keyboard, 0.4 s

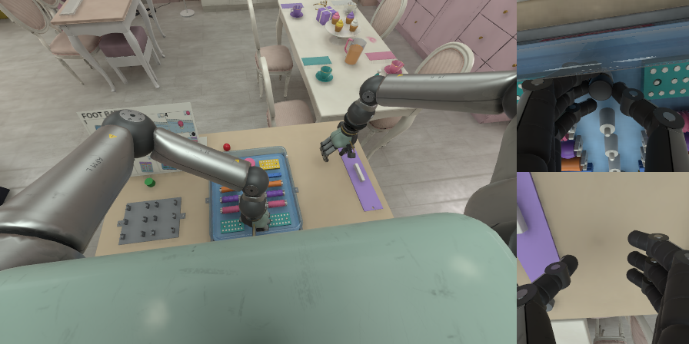R 315 663 435, -1 100 0, -99 -1 -12, 53, tips 0 -36 145, 23 34 147, 0 34 147, -23 34 147. L -12 724 162, 2 100 0, -100 1 9, 20, tips 0 17 145, 23 -11 145, 0 -21 147, -23 -13 145. Base. Camera 782, 0 89 47, 100 0 0

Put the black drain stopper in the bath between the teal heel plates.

R> x1 L> thumb 0 9 3 middle 0 -15 5
